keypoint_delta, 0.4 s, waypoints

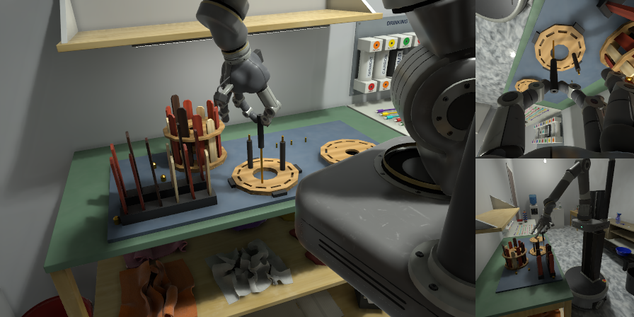R 36 300 802, 25 91 33, -75 -3 66, 10, tips 0 -19 175, 30 94 176, 0 14 178, -30 96 176. Base. Camera 521, -3 46 89, 100 6 0

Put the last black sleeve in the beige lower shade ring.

R501541499491500509507500495t500511496i500500500m500484493r500500500 B500500500
